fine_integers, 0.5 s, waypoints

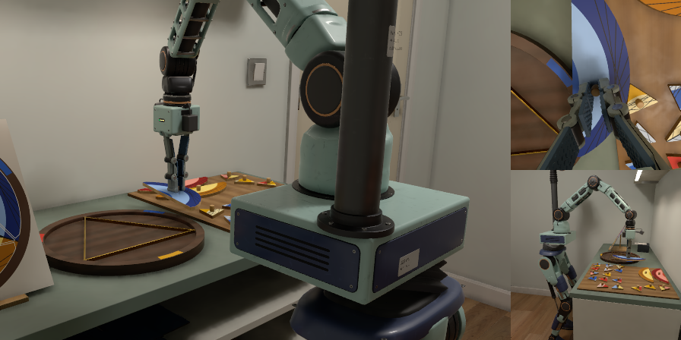R 576 -129 86, 0 0 -100, 12 -99 0, 11. Base. Camera -412 671 410, 66 -72 -22, -73 -68 4
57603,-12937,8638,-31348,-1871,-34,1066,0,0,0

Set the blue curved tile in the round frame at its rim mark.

56266,-4852,8143,-29218,-11584,-103,627,-5,-14,0
